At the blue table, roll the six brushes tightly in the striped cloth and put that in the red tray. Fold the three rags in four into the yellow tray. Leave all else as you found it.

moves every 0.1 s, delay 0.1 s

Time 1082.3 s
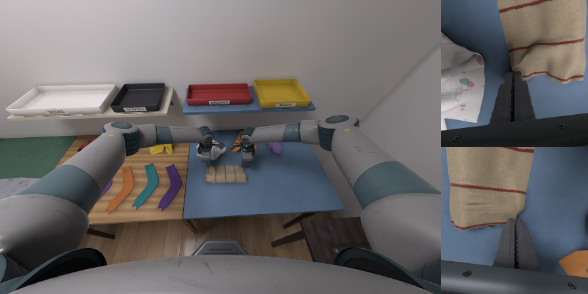C552 R532701366500600496500504600002e590587327 L477701366500600496499496400002e414594328 E500552

hold
hold
hold
R500498500501500500505 L500499500501500500505
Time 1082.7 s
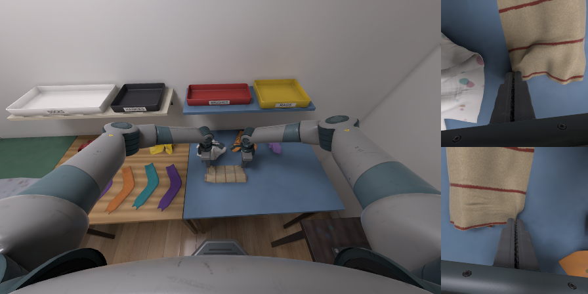C552 R532701366500600497500503600002e590587327 L477701366500600496499496400002e414594328 E500552

R500498501502500500508 L500499501502500500508
R500498501503500500500 L500499502503500500500
R500499502503500500506 L500498502503500500507
R499499503503500500500 L500498503503500500500
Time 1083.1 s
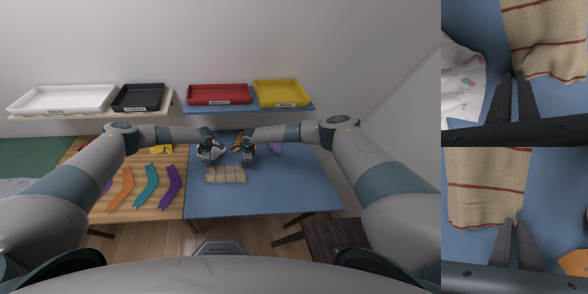C552 R532700366500600499500501600016e591586327 L477701367499600499499499400017e413594328 E500552

R499499504503500500506 L500498504503500500505
R499499504503500500500 L499499505503500500500
R500498505503500500500 L499499506503500500500
R500498508504500500500 L500498507504500500500
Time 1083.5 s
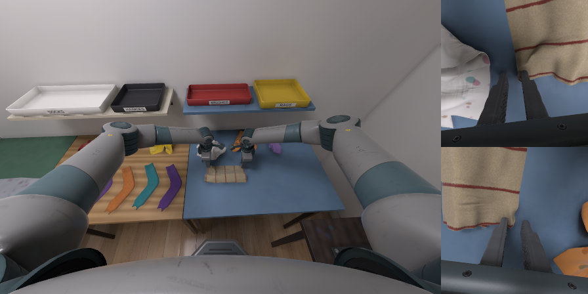C552 R532700368500600502500498600022e591586327 L477700369500600502499502400022e413593328 E500552

R500497510504500500504 L500497509504500500504e503497502
R500497510504500500500 L500497510504500500500e503497502
R500496509504500500503 L500496510504500500503e503497502
R500493507 L500493507e503497502
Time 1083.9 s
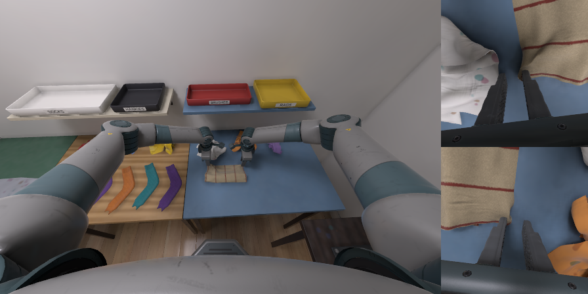C552 R532700372500600507500493600029e591586327 L477700372500600507499507400029e413592328 E500552

R499489504501500500505 L500489504501500500505
R499485502 L500485502
R500482500500500500512 L499482500500500500512
R500478494499500500500 L499478494499500500500
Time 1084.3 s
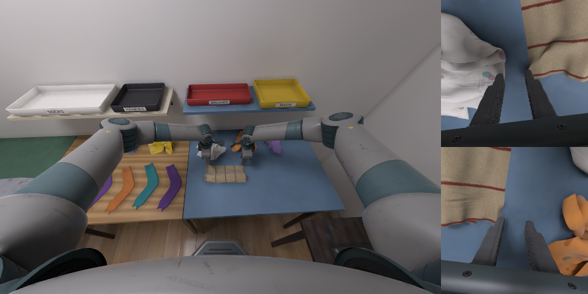C552 R532696374500600509500491600046e592584327 L477696374499600508499508400045e413590329 E500552

R500476487498500500514e506483503 L500476487498500500514
R500478478496500500500e508486501 L500478478496500500500
R501481473496500499511e508489500 L500481472496500500512
R500487469496500500500e509494498 L499487470496500500500
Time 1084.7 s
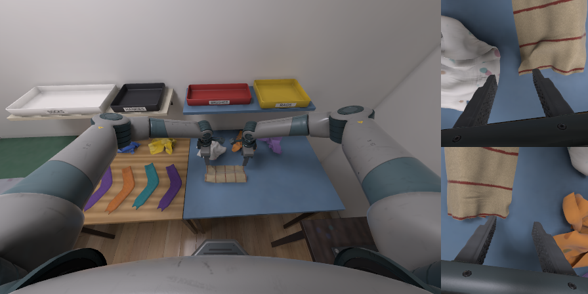C552 R532688369500600506500494600071e595578328 L478688369500600505499505400071e409586330 E500552

R500492470497500500511 L499492470496500500510
R500496470497500500500 L500496470
R500498470497500500506 L500498470497500500506
R500499474 L500499473
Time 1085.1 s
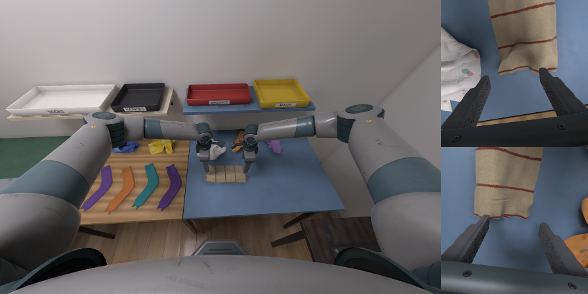C552 R532686358500600502500498600088e599576327 L477686359500600502499502400088e405585329 E500552

R501499479498500500500 L500499478e496500499
R500499487 L500499486499500500500
R500499493
L499499498
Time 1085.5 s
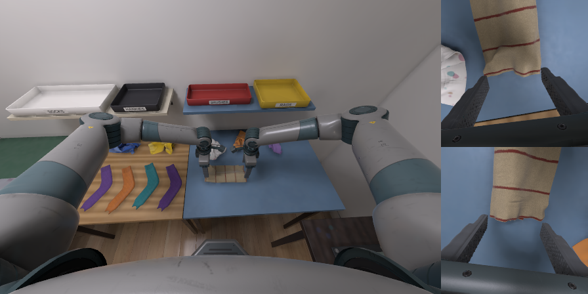C552 R532685352500600500500500600088e601577326 L477685352500600500499500400088e403584328 E500552

hold
hold
R499504495 L500504493
R498510491 L499510487
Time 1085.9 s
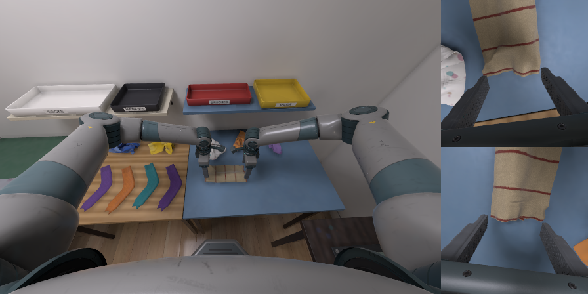C552 R532685351500600500500500600088e602577326 L477685352500600500499500400088e403584328 E500552

R498516489 L499516482
R498518490 L499518484
R499519492 L500519488
R499519495e492511500 L500519493
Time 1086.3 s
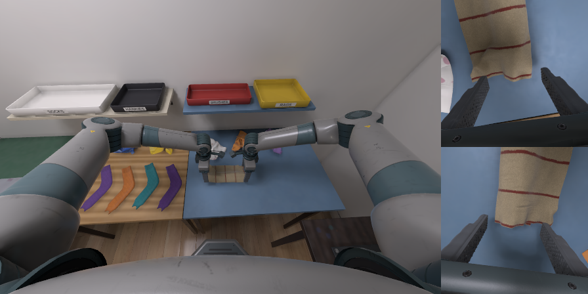C552 R532691348500600500500500600088e601580325 L477691347500600500499500400088e402588327 E500552

R500518497 L499518496
R500516498 L499517498
R500514498 L499515498
R500511499501500500497 L501511499
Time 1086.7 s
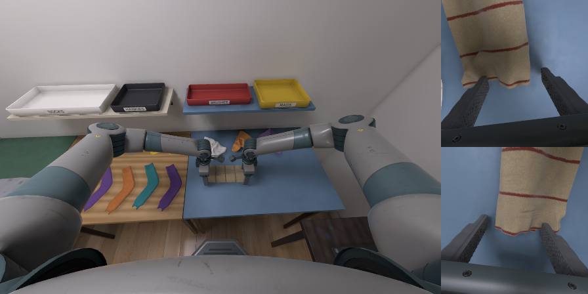C552 R532698347500600500500500600088e599584325 L477698346499600499499499400088e404592325 E500552

R500509498 L501508499
R500506499 L500506499
R500503499500500500500
hold
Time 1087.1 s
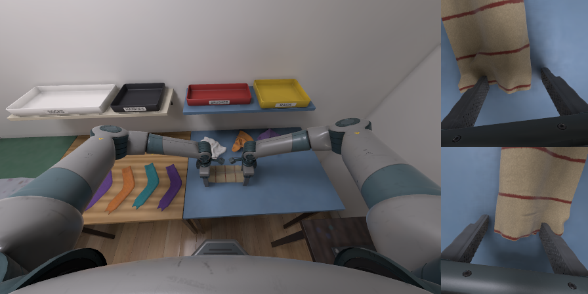C552 R532702347500600500500500600085e598587324 L477702346500600500499500400088e405595325 E500552

hold
R500499499500500500495 L500499499500500500493
hold
L500500499
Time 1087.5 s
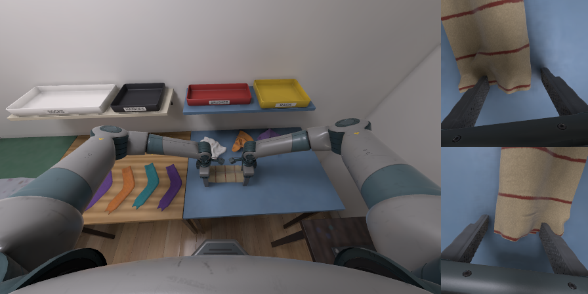C552 R532702347500600500500500600080e598587324 L477702346500600500499500400080e405595325 E500552

hold
R499500499500500500492 L500500499500500500491
hold
R499499499500500500492 L500499499500500500492
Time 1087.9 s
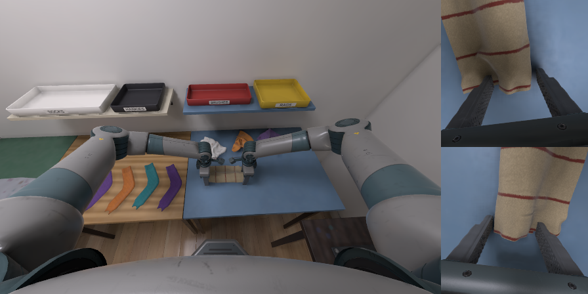C552 R532702347500600500500500600072e598587324 L477702346500600499499499400072e405595325 E500552

hold
R500499498500500500497
R500499498500500500490
R500500499500500500496 L499499499500500500494
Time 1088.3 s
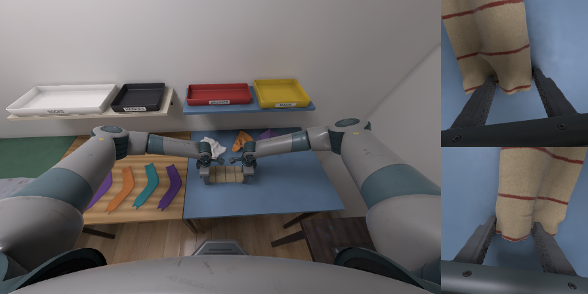C552 R531702347500600500500500600054e598587324 L477702345499600499499499400064e405595325 E500552

R500500499
hold
L500499499
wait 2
R500499499500500500494 L500499499501500500493
hold
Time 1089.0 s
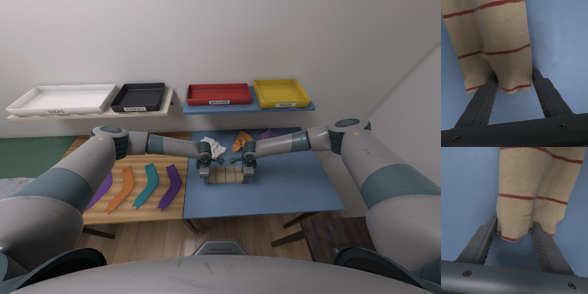C552 R531702347500600500500500600057e598587324 L477702346499600499499499400058e405595325 E500552

hold
R500499498
R500499498500500500492 L500498499500500500492
hold
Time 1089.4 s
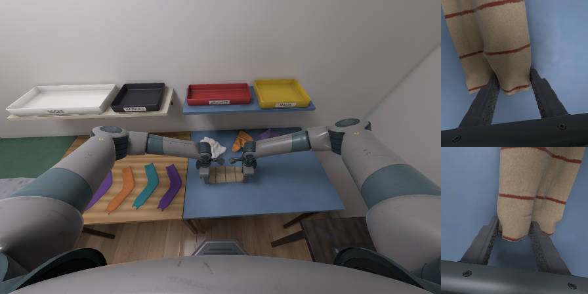C552 R531702347500600500500500600051e598587324 L477702345499600500499500400051e405595325 E500552

R500499499
hold
R500499499500500499493 L500499499500500500494
hold
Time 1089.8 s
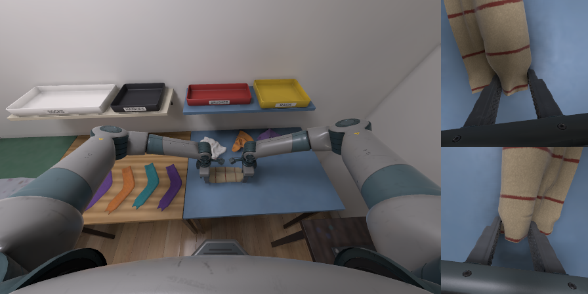C552 R532702347500600500500500600043e598587324 L477702345499600500499500400043e405595325 E500552

hold
hold
R500499499500500500492 L500499498500500500492
hold
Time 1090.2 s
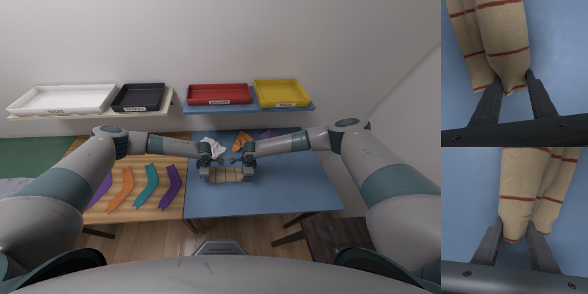C552 R532702347500600500500500600037e598587324 L477702345499600500499500400037e405595325 E500552

hold
hold
R500499498500500500494 L499499499500500500494
hold
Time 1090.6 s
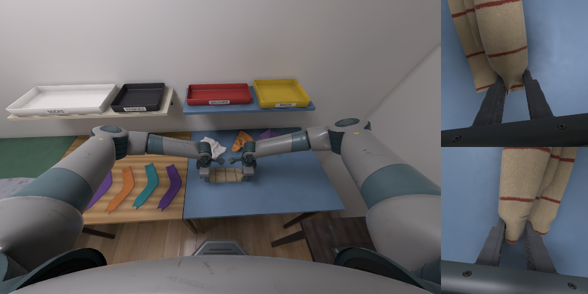C552 R532702347500600500500500600029e598587324 L477702345499600500499500400029e405595325 E500552

hold
L500499499
R500499499500500500492 L500499499500500500492
hold
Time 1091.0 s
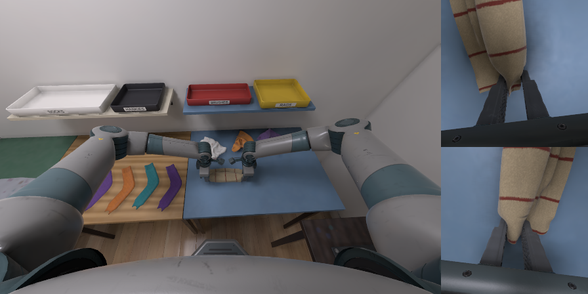C552 R532702347500600500500500600023e598587324 L477702345499600500499500400023e404595325 E500552

R499499499500500500492 L500499499500500500492
hold
R499500499
R499500499500500500495 L500500499500500500495
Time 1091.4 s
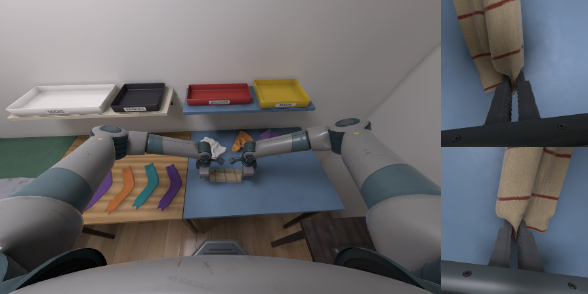C552 R532701347500600500500500600009e598587324 L477701345499600500500500400009e404595325 E500552

R500500499500500500495 L500500499500500500495
R500500499500500500495
hold
hold
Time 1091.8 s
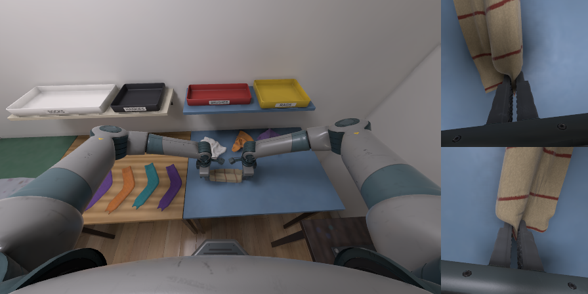C552 R532701347500600500500500600009e598587324 L477701345499600500500500400007e404595325 E500552

hold
R499499499
hold
hold
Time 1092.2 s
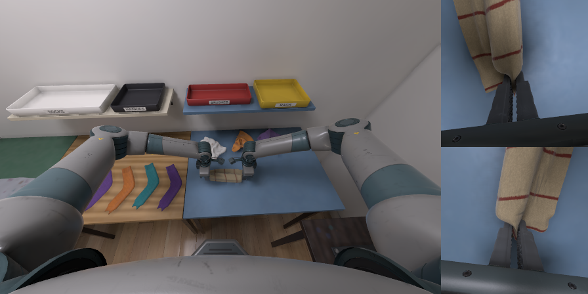C552 R532701347500600500500500600009e598587324 L477701345499600500500500400006e404595325 E500552

hold
hold
hold
hold
